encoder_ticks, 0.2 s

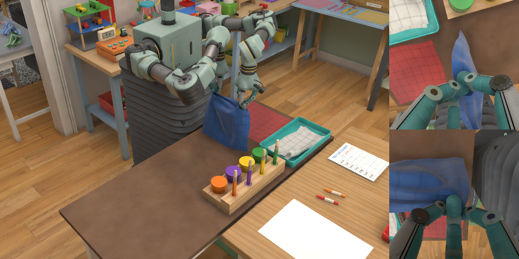R joints 91 18 -69 127 -126 136 97, 323 -59 205, 0 0 -100, -80 60 0, 9, tips 0 -5 144, 0 9 142, 21 -13 130. L joints 107 1 -96 78 -106 107 -39, 483 -83 205, 1 0 -100, 16 -99 0, 11, tips 0 13 143, -13 8 137, -9 -6 143. Torso joints 260. Base. Camera 1139 -1188 1009, -52 62 -59, 77 63 -1
3087,2258,1269,3498,612,3596,3157,9,0,-5,144,0,9,142,21,-13,130,3264,2054,961,2932,839,3261,1607,11,0,13,143,-13,8,137,-9,-6,143,260,0,0,2048

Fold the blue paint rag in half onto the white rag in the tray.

3136,2257,1276,3461,650,3604,3096,18,0,10,134,-14,-8,128,21,-13,129,3297,2062,965,2909,856,3289,1600,9,0,1,137,-23,13,127,9,5,130,260,0,0,2048
